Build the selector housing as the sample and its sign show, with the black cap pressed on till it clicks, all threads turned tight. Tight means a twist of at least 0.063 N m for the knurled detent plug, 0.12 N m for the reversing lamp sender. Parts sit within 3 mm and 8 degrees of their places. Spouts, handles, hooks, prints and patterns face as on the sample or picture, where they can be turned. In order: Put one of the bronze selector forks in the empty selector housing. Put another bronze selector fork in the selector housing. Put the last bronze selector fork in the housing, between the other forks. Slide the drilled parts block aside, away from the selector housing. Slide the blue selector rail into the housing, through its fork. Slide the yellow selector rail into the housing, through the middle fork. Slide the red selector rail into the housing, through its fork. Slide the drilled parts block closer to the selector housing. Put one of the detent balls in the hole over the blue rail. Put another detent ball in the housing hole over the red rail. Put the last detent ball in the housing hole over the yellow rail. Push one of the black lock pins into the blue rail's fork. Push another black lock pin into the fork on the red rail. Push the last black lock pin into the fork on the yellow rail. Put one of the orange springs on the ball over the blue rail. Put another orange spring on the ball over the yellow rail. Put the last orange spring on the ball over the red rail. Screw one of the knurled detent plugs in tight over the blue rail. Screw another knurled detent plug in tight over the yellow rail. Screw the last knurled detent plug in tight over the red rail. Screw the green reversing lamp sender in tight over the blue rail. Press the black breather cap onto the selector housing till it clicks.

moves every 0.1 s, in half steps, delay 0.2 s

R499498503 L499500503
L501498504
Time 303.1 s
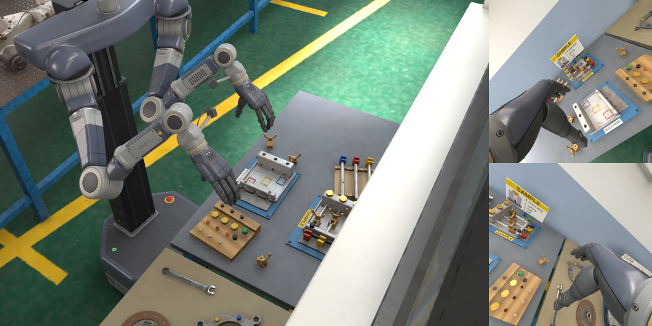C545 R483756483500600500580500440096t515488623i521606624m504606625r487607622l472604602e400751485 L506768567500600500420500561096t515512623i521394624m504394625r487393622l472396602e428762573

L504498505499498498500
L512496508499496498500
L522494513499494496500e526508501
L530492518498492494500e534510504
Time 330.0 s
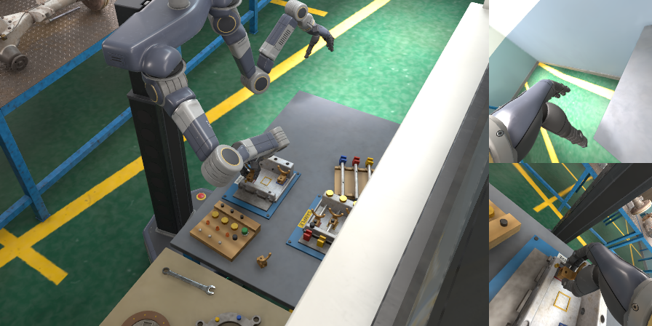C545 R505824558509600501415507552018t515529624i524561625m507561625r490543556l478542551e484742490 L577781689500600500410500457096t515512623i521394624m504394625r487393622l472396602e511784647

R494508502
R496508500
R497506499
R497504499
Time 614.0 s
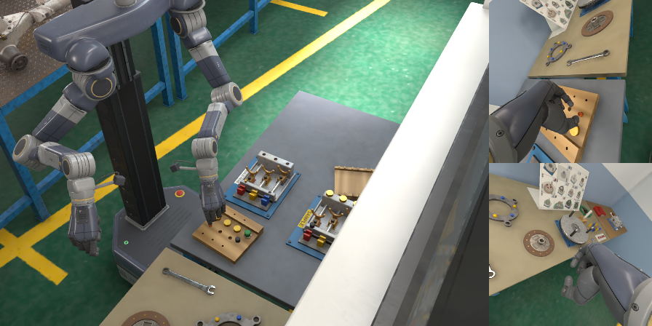C545 R398781452500600500508500400011t518529606i518565608m506543574r490540566l479539559e339759525 L470820507500600501482499598012t515472624i515435625m506456574r490460566l478461559e485775609

hold
hold
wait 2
L499496503
hold
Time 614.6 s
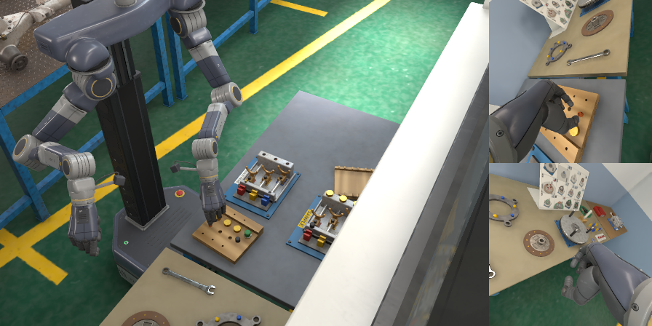C545 R398781452500600500508500400011t518529606i518565608m506543574r490540566l479539559e339759525 L470820507500600500482500598012t515472624i515435625m506456574r490460566l478461559e484775609

L501498502
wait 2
L500508504
L500516504
L500524504
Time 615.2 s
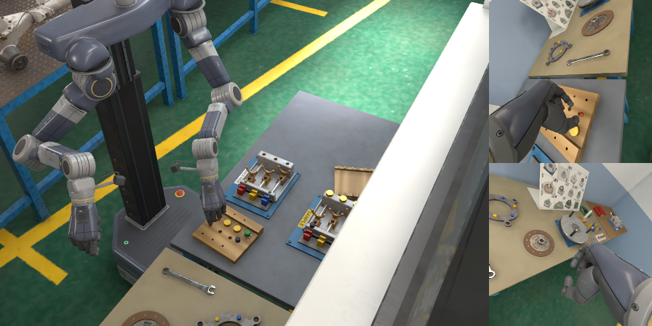C545 R398781452500600500508500400011t518529606i518565608m506543574r490540566l479539559e339759525 L471820507500600500482500598012t515472624i515435625m506456574r490460566l478461559e484775609

L501526504498498501500
L501524504
L500518504
L499510503
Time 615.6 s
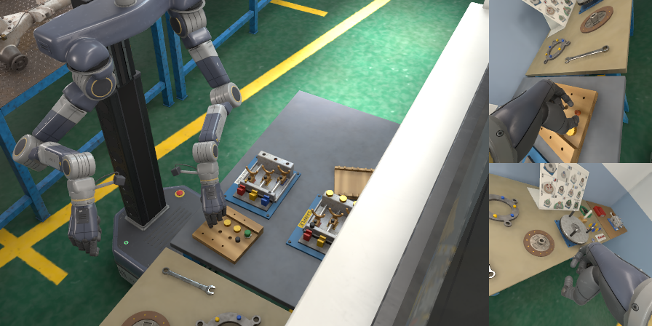C545 R398781452500600500508500400011t518529606i518565608m506543574r490540566l479539559e339759525 L471825507500600500481500598012t515472624i515435625m506456574r490460566l478461559e483776610

Le507496497
hold
Lt500497500i500504500
Lt500496500i500505500
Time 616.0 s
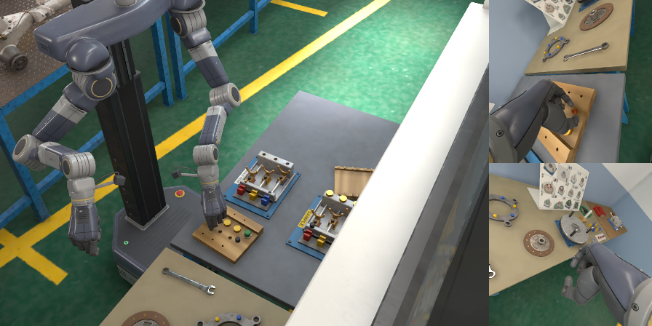C545 R398781452500600500508500400011t518529606i518565608m506543574r490540566l479539559e339759524 L471828507500600500481500598011t515472624i515435625m506456574r490460566l478461559e483776610

Lt500496500i500505500
Lt500496500i500505500
Li501505500
Lt500497500i501506500
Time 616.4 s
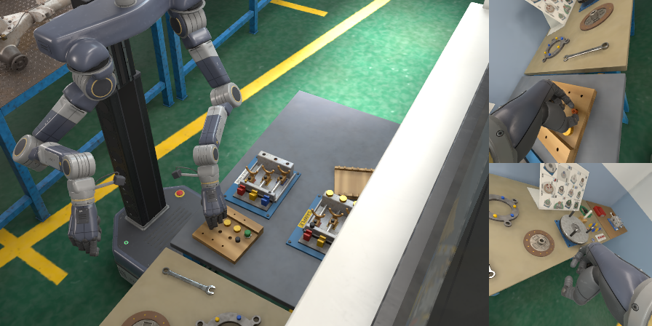C545 R398781452500600500508500400011t518529606i518565608m506543574r490540566l479539559e339759524 L471828507500600500481500598006t515468624i515439626m506456574r490460566l478461559e484776610

Lt500499500
Lt500497499i500505498m500500499r500500499
L499498503t501493498i501507497m500500497r500500497l501500498
L499488503
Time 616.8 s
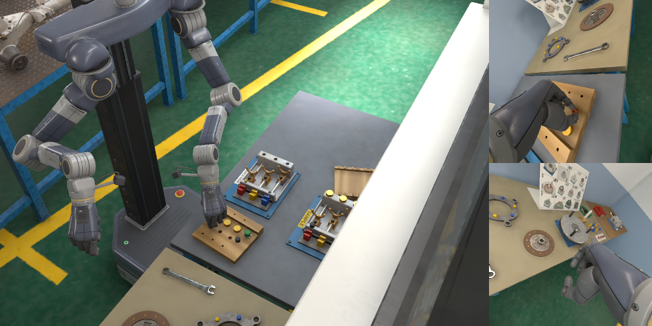C545 R398781452500600500508500400011t518529606i518565608m506543574r490540566l479539559e339759524 L471828507500600499481500598002t515467624i516443626m506456574r490460566l478461559e484776610

L499474503t501492498i501507498m500500497r500500497l501499497
L501460504t501492498m500500497r500500497
L505452507m500500497r500500497l500500498
L513448518502500499500m500500497r500500497l500500498
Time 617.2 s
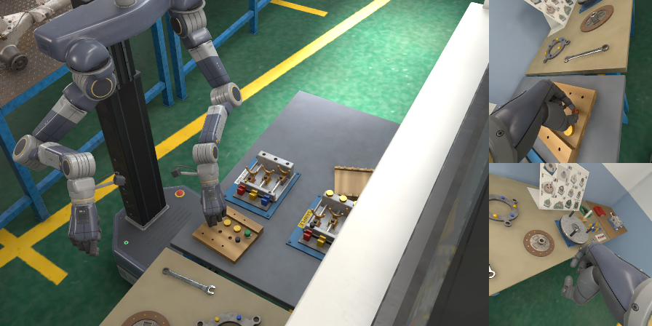C545 R398781452500600500508500400011t518529606i518565608m506543574r490540566l479539559e339759524 L470825507500600500481500598001t515466624i516444625m506456571r490460563l479461557e484776610

L524448536504500500500
L537456559506500500500m500500497r500499498l500499498
L548466576509500501500
L555478584509502501500e507514557
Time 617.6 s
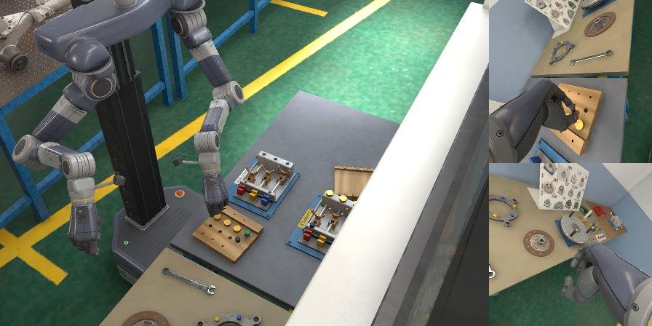C545 R398781452500600500508500400011t518529606i518565608m506543574r490540566l479539559e339759524 L473814511500600501481499598001t515466624i516444626m506456568r490460560l479460554e486776612

L558488587509502501500m500499498r500499499l500499499e502514561
L557492588511500500500e494514558
L557494588511500500500e488514554
L558494587511500500500e487512550
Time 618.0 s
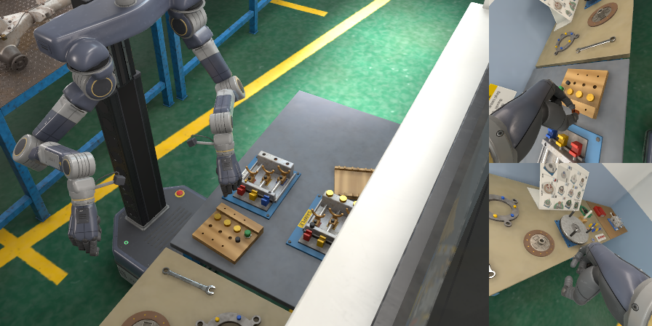C545 R398781452500600500508500400011t518529606i518565608m506543574r490540566l479539559e339759524 L485809528499600507481493598001t515466624i516444626m506456565r490459558l478459553e487779625

L559494589511500500500e485512546
L557494590511500500500
L557496590511500500500
L558498587511502500500
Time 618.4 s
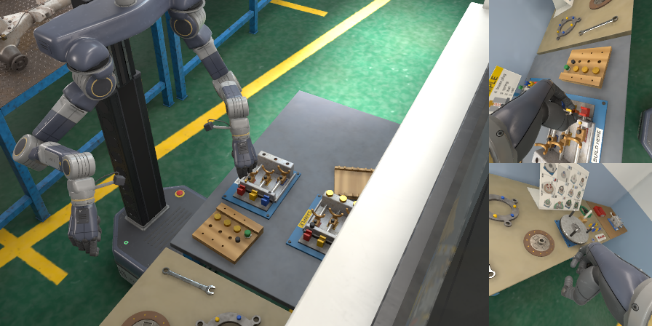C545 R398781452500600500508500400011t518529606i518565608m506543574r490540566l479539559e339759525 L498808547499599514481486597002t515466624i516444626m506455564r490458558l478458552e483782637

L558498587511500500500
L554502580509500501500
L546510570509500501500
L531514548
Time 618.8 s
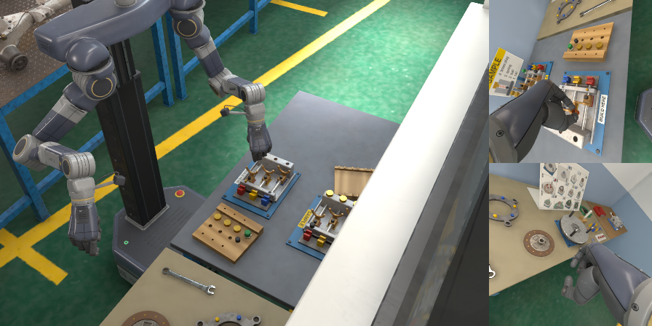C545 R398781452500600500508500400011t518529606i518565608m506543574r490540566l479539559e339759524 L510807566499598521481479596002t515466624i516444626m506455564r490458558l478458552e479784644

L516514526
L507510512502500499500
L502504506
Le508496505
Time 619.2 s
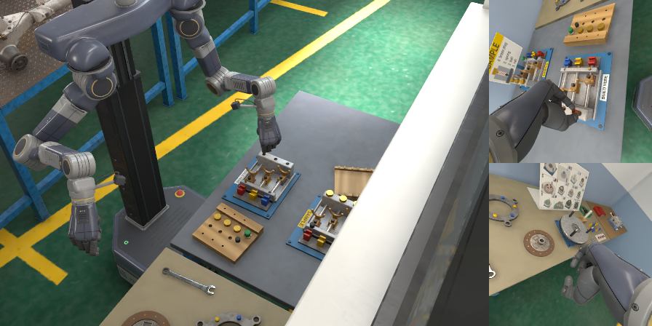C545 R398781452500600500508500400011t518529606i518565608m506543574r490540566l479539559e339759524 L518810577498597524482476595002t515466624i516444626m506455564r490458558l478458552e476785647

hold
L501500502
hold
hold
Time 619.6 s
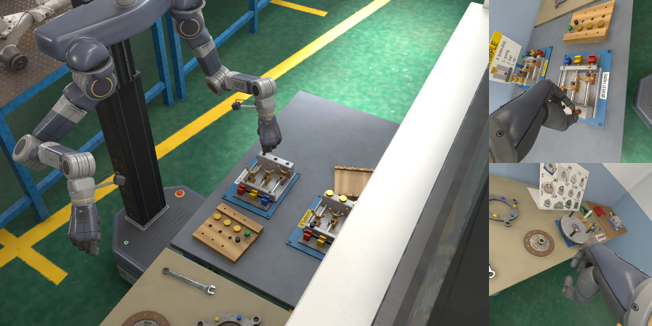C545 R398781452500600500508500400011t518529606i518565608m506543574r490540566l479539559e339759524 L518810578499597525481475595002t515466624i516444626m506455564r490458558l478458552e477785648

hold
hold
L498500501
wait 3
L499502503497500503500
L501504504494500507500
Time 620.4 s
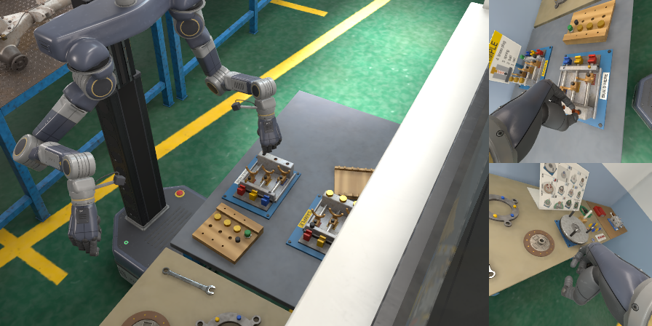C545 R398781452500600500508500400011t518529606i518565608m506543574r490540566l479539559e339759524 L518810577499597525481475595002t515466624i516444626m506455564r490458558l478458552e477785648

L501506504492498507500
L501506504491498505500
L501506504
L501506502499500503500
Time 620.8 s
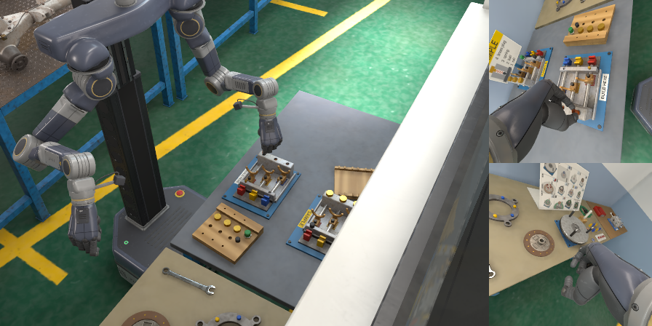C545 R398781452500600500508500400011t518529606i518565608m506543574r490540566l479539559e339759524 L518811577495597522482478596002t515466624i516444626m506455564r490458558l478458552e476785648

L500506500
L499502498
L498500501497500497500
L499500503492500497500
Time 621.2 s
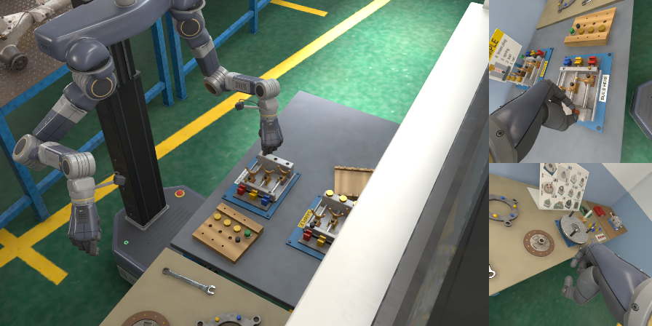C545 R398781452500600500508500400011t518529606i518565608m506543574r490540566l479539559e339759524 L518813577493598520482479596002t515466624i516444626m506455564r490458558l478458552e475785648

L498500505484500497500
L497500510480500497500
L498502511477500496500
L499504509479500495500
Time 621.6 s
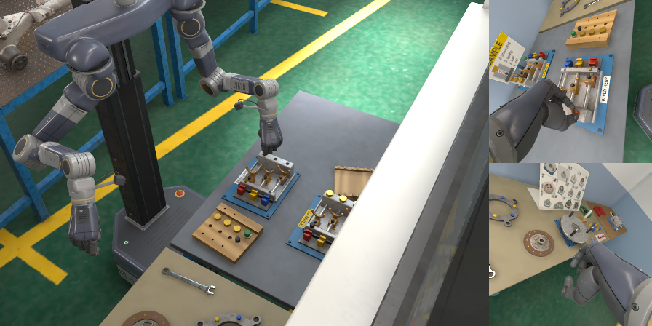C545 R398781452500600500508500400011t518529606i518565608m506543574r490540566l479539559e339759524 L518813577494599514481485597002t515466624i516444626m506455564r490458558l478458552e470786648

L500502506486500497500
hold
L499500503500500500500
hold
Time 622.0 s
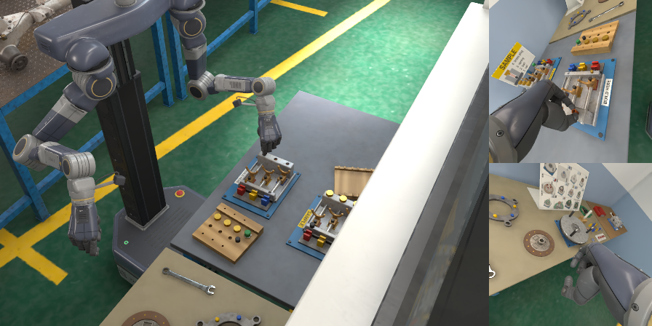C545 R398781452500600500508500400011t518529606i518565608m506543574r490540566l479539559e339759524 L518814578497600499481500598002t515466624i516444626m506455564r490458558l478458552e458788646

Lt501495498i501506498
Lt500498500i500502500
L499498503t500501500i500499500
Lt500502500i500498500
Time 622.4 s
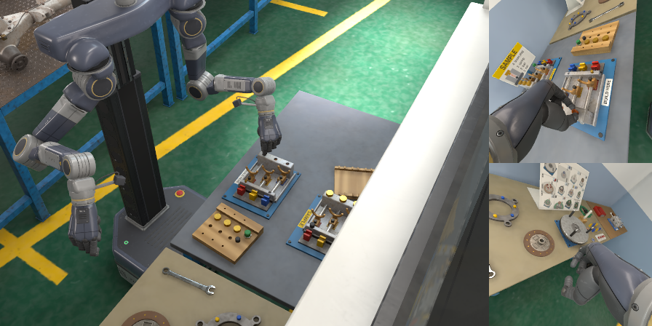C545 R398781452500600500508500400011t518529606i518565608m506543574r490540566l479539559e339759524 L518814578497600499481500598002t515466624i516444626m506455564r490458558l478458552e458788646

L501496502t500503500i500497500
L499488498t500504500i499496500
L495478491i499495499m500502503r500501503l500502502
L483478472500498500500t500510500i499488499m500500504r500501504l500501503
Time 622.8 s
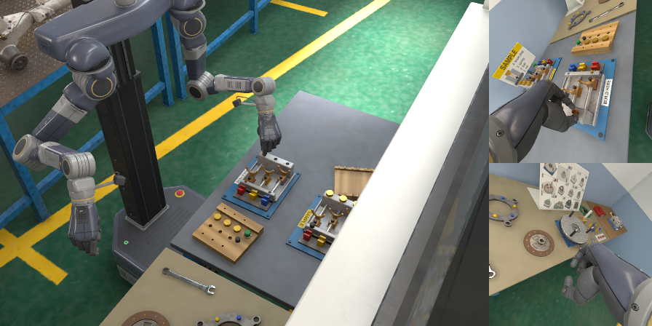C545 R398781452500600500508500400011t518529606i518565608m506543574r490540566l479539559e339759524 L518813578497600500481500598005t515468624i516442626m506455564r490458558l478458552e459788646

L471482447500494500500i499488500m500501507l500500503
L463490424500492500500t500506500l500500503
L458498411499492498500i500497500m500501504r500500502l500500503
L454504406499492498500m500500502l500500502
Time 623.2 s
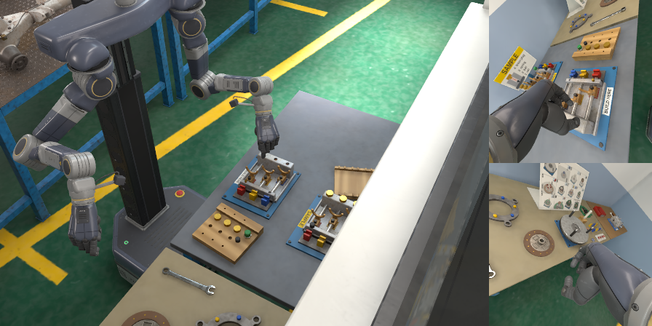C545 R398781452500600500508500400011t518529606i518565608m506543574r490540566l479539559e339759524 L514809571497600500479500598019t515477624i515431625m506456569r490459561l478460555e462788646

L454504406499492498500m500500502r500500502
L452506407499492498500r500500502l501500501
L452506407497492499500r500501503l501501502e562480455
L454506406497490499500r500500502
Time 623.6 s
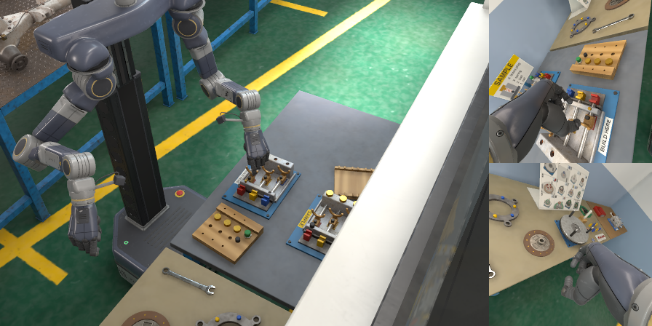C545 R398781452500600500508500400011t518529606i518565608m506543574r490540566l479539559e339759524 L505810551498600500474499596022t515479624i515428625m506457573r490459563l478459558e473786643

L456508406499490498500
L454512406499492498500
L455516408497492499500
L461522419498492501500
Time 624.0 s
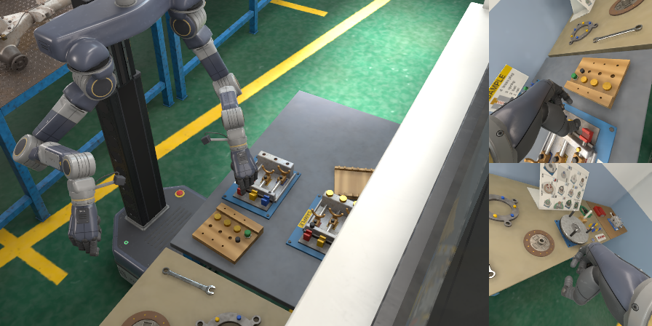C545 R398781452500600500508500400011t518529606i518565608m506543574r490540566l479539559e339759524 L494812527499600500467499594022t515479624i515428625m506457574r490459566l479460560e487779625

L468530433500492500500
L481530460
L492524484
L499516498
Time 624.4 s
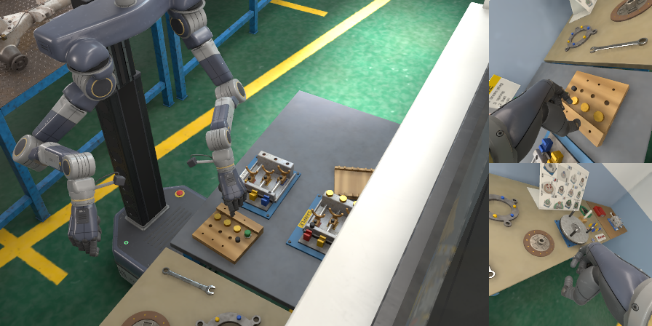C545 R398781452500600500508500400011t518529606i518565608m506543574r490540566l479539559e339759524 L485817510500600501462499592022t515479624i515427625m506457574r490459566l479460560e487775611

hold
L501502502
L501500502
hold
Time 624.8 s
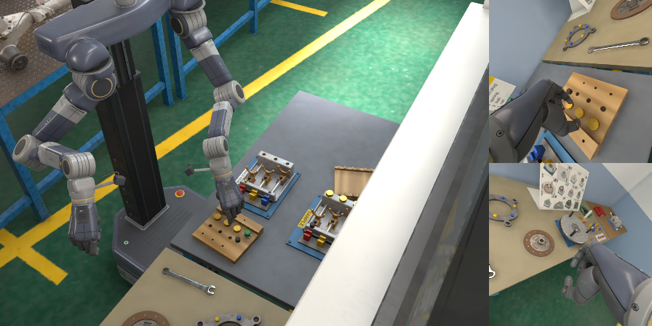C545 R398781452500600500508500400011t518529606i518565608m506543574r490540566l479539559e339759524 L485820509500600500462500592022t515479624i515428625m506457574r490459566l479460560e487775611

hold
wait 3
L501498504
hold
hold
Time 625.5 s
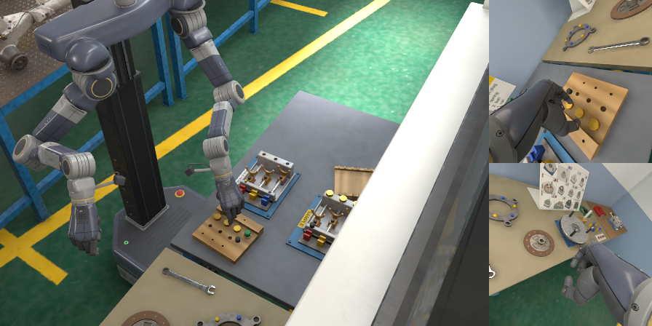C545 R398781452500600500508500400011t518529606i518565608m506543574r490540566l479539559e339759524 L485820509500600500462500592022t515479624i515428625m506457574r490459566l479460560e487775611

hold
L499508503
L499516503
L499522503e500498500
L501524502e502498499
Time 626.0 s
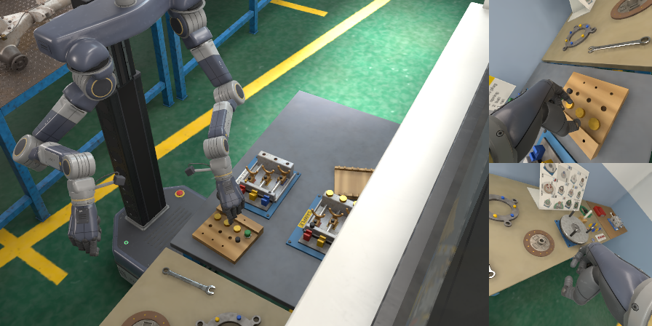C545 R398781452500600500508500400011t518529606i518565608m506543574r490540566l479539559e339759524 L485821509500600500462500592022t515479624i515428625m506457574r490459566l479460560e487775611

L501522502
L501518502
hold
L499502503
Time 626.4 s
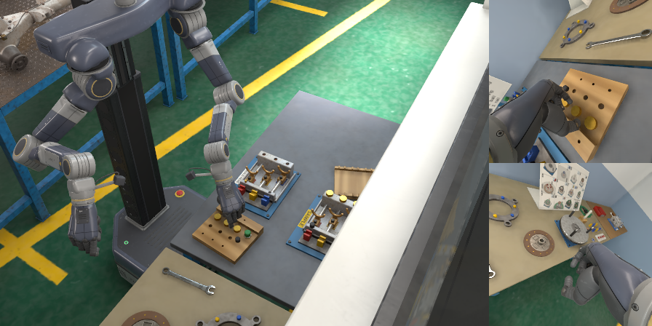C545 R398781452500600500508500400011t518529606i518565608m506543574r490540566l479539559e339759525 L485826509500600500462500592022t515479624i515428625m506457574r490459566l479460560e486775612

hold
Lt500495500i500505500
hold
Lt500495500i500505500
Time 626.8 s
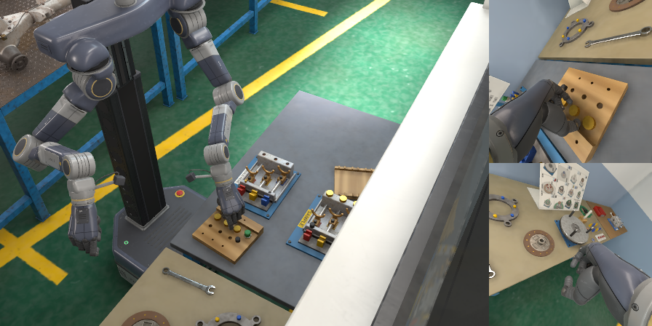C545 R398781452500600500508500400011t518529606i518565608m506543574r490540566l479539559e339759524 L485828509500600500462500592022t515479624i515428625m506457574r490459566l479460560e486775612

Lt500496500i500505500
Lt500496500i500505500
Lt500496500i500505500
Lt500500499i500501500
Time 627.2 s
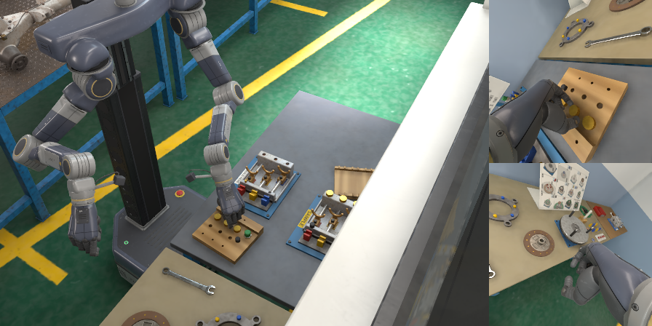C545 R398781452500600500508500400011t518529606i518565608m506543574r490540566l479539559e339759524 L485828509500600500462500592012t515473624i515434626m506457574r490459566l479460560e486775612

Lt501495498i501506498r500500499l500500499
Lt501489497i502511496m500500497r500500497l500500497
Lt501486496i502514495
L499492503i502513496m500500497r500500497l501500497
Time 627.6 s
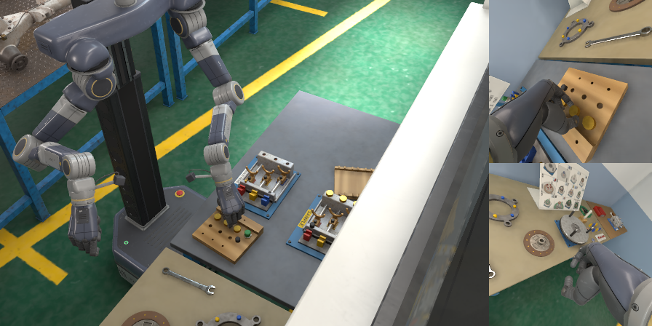C545 R398781452500600500508500400011t518529606i518565608m506543574r490540566l479539559e339759524 L485828509500600500462500592010t515472624i515436625m506457574r490459566l479460559e486775612

L499480503m500500497r500500497l501499498
L501464504m500500497l501499498
L505450507499498498500m500500497r499500497l500500498
L515444518499494498500
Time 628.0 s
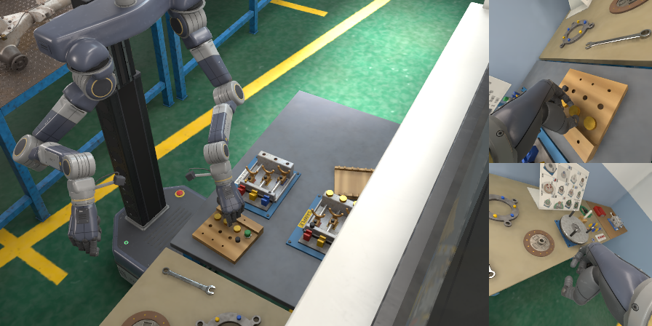C545 R398781452500600500508500400011t518529606i518565608m506543574r490540566l479539559e339759524 L485825509500600500462500592009t515471624i516437625m507456569r491459561l479460555e486775612

L531446536500488500500m500500497r500499497l500500498
L548456554500480500500
L562468568500476500500m500500497r500499498l500499498e501516549
L570480578501472502500e497518555
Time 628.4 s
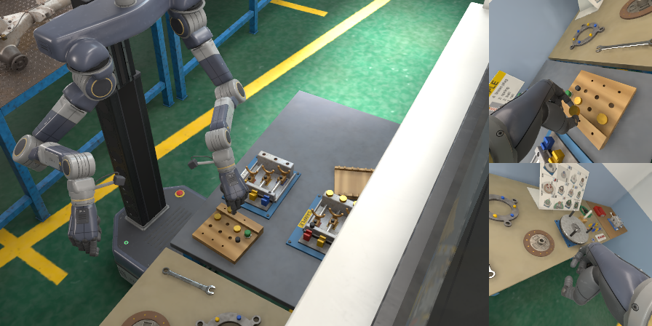C545 R398781452500600500508500400011t518529606i518565608m506543574r490540566l479539559e339759524 L492813516501600500453501588009t515471624i516437625m507456566r490459558l479460553e488777617

L571486580501472502500m500499498r499499498e488518554
L571490580500472500500e482518549
L573492579502472499500
L573494581502470499500
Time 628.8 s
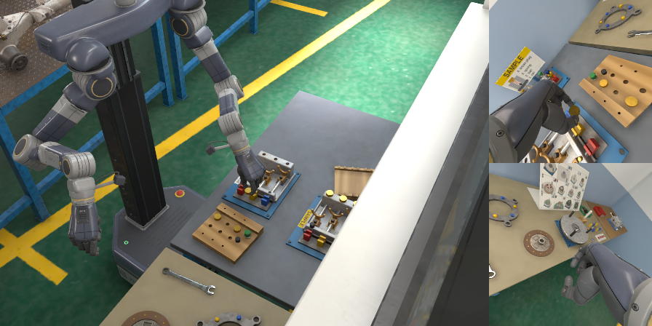C545 R398781452500600500508500400011t518529606i518565608m506543574r490540566l479539559e339759525 L505809530500600499438500579010t515471624i516437625m507456563r490458556l478459552e486780626

L573494581502470499500
L571494580500472500500
L573494579500472500500
L570498578502472499500
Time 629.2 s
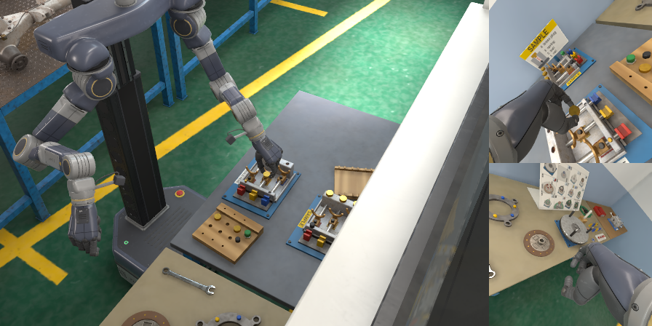C545 R398781452500600500508500400011t518529606i518565608m506543574r490540566l479539559e339759525 L521808548500600500422500563010t515471624i516437625m507455563r490458556l478459551e481783635

L565504571502474499500e491504521
L549510556500480500500e491502516
L528514534499488498500e491502510
L513512517
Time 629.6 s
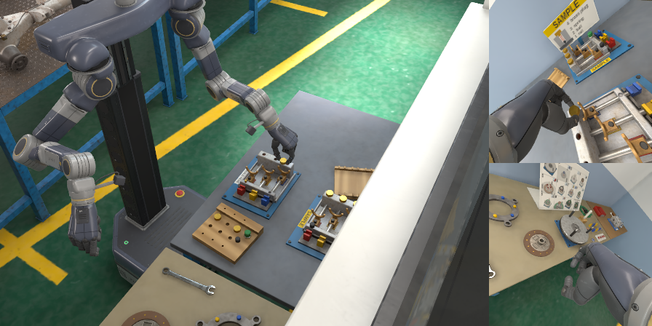C545 R398781452500600500508500400011t518529606i518565608m506543574r490540566l479539559e339759524 L536809563500600500411500546010t515471624i516437625m507455563r490458556l478459551e477785640

L505508507
L501502504500500500500
hold
Lt502487497r500499500l500499499
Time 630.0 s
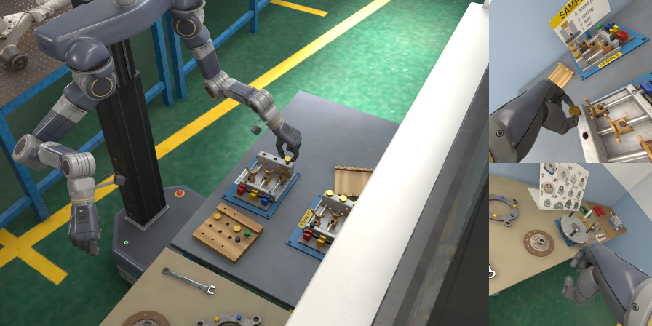C545 R398781452500600500508500400011t518529606i518565608m506543574r490540566l479539559e339759525 L539811567500600500410500543010t515471624i516437625m507455563r490458556l478459551e475785641

hold
hold
L499506503498500501500
L500512504496500501500
L500514504496498501500
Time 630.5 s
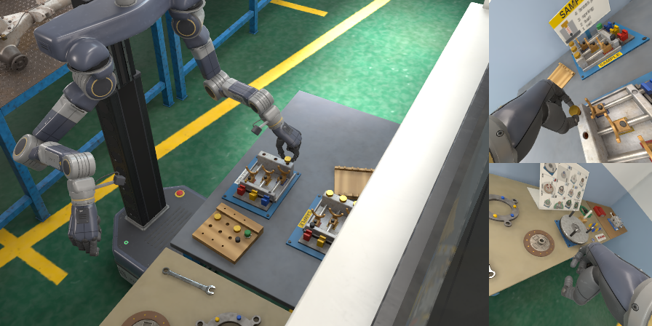C545 R398781452500600500508500400011t518529606i518565608m506543574r490540566l479539559e339759525 L539811567500600500410500543010t515471624i516437625m507455563r490457556l478458551e475785641

L501510502497504499500
L501506502497532499500
L499502503499560498500
L499500503499570498500
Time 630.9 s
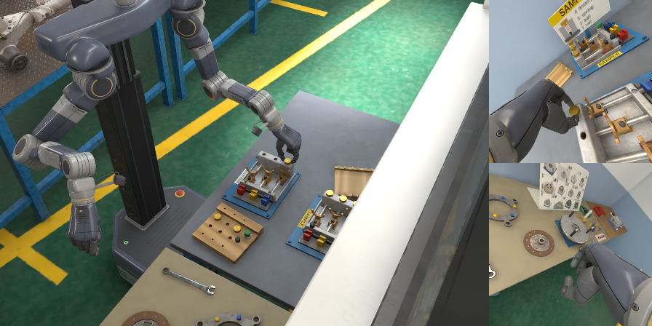C545 R398781452500600500508500400011t518529606i518565608m506543574r490540566l479539559e339759525 L539814567500600498410501544010t515471624i516437625m507455563r490457556l478458551e473786642

L499500503499574498500
L499500503499574498500
L499500503499570498500
L499498503499544498500
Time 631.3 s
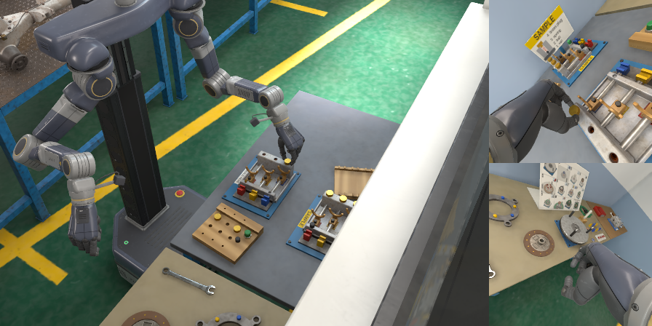C545 R398781452500600500508500400011t518529606i518565608m506543574r490540566l479539559e339759525 L539814567500600497441502581009t516470624i515436625m507455563r490457556l478458551e475785645

hold
hold
hold
L497500503503500501500t500494498i501507498
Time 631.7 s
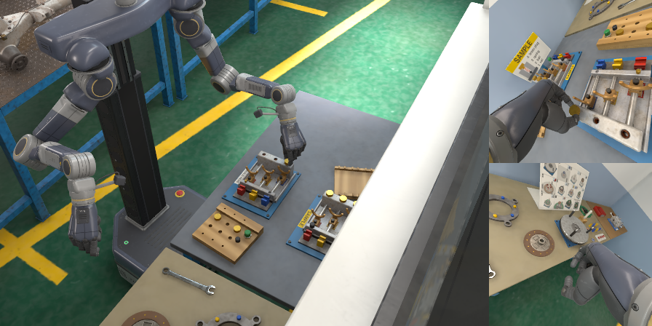C545 R398781452500600500508500400011t518529606i518565608m506543574r490540566l479539559e339759525 L539814567500600497471503596009t516470624i515436625m507455563r490457556l478458551e482783647

L495500504504500500500t500501500i500501500
L494498507t500502500i500499500
L493498509502500499500t500503500i500498500
L481500512502494499500t500504500i500498499e483506506
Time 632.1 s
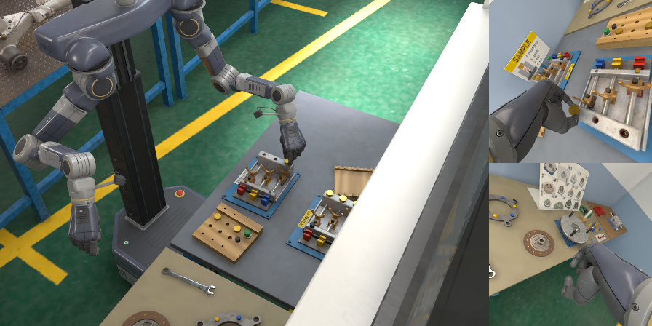C545 R398781452500600500508500400011t518529606i518565608m506543574r490540566l479539559e339759525 L539814567500600499471501596011t516471624i515433626m507455563r490457556l478458551e482782647

L471500513500488500500t500507500i501496499m500501503r500501502l500501501
L469500520500486500500t500507500m500500506r500500504l501503503
L476500528500484500500m500501507r500501504l500501504
L490500531500484500500t500502501m500500506r500503504l501502504
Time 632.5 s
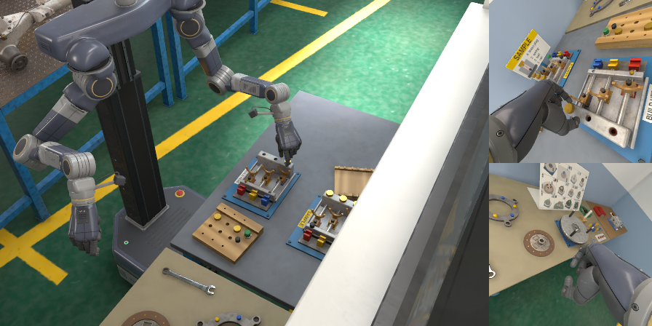C545 R398781452500600500508500400011t518529606i518565608m506543574r490540566l479539559e339759525 L534814569500600500466500594021t516476624i515425625m507456565r490458557l478459551e478784648

L505500530500484500500m499500505r500502504l501501505
L518500525500484500500i499503500r500502503l501501504
L530500518502484499500m500500502r500500502
L531500503500484500500i497496501r500500502l500500502
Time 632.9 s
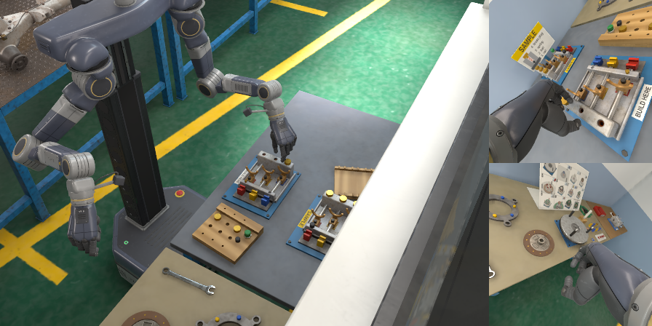C545 R397781452500600500508500400011t518529606i518565608m506543574r490540566l479539559e339759525 L532814574500600499455500590022t515479625i517429625m506456573r490460563l479461557e468787647

L527500488500484500500i497494501
L517502477500484500500i498492501r500500502
L505500468500486500500i499493501
L491500469499486498500i500495500
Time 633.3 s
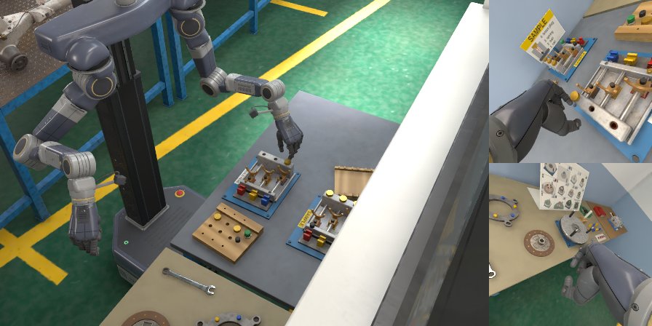C545 R398781452500600500508500400011t518529606i518565608m506543574r490540566l479539559e339759524 L538814574500600500445500583021t515479625i514430625m507456574r490460565l478461560e471786647

L479498474499486498500
L473498485500486500500
L468500495500486500500i501501500
L471500507500486500500i501503500
